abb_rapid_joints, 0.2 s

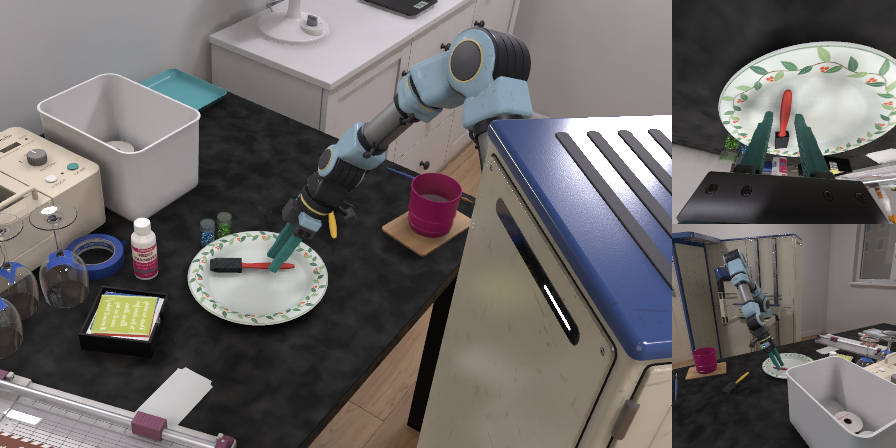R joints 92 43 30 113 22 19 -87, 453 -587 24, 48 -1 -88, 6 100 2, 32. Torso joints 575. Camera 640 564 1032, -20 -76 -62, -98 19 8
MoveAbsJ [91.6,42.9,29.7,112.9,21.6,18.9,-86.8], vmax, fine, tool0;
g_MoveTo 31.5;
Set_torso [574.8];

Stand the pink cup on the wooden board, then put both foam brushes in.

MoveAbsJ [91.4,43.5,29.6,112.7,21.5,18.2,-86.8], vmax, fine, tool0;
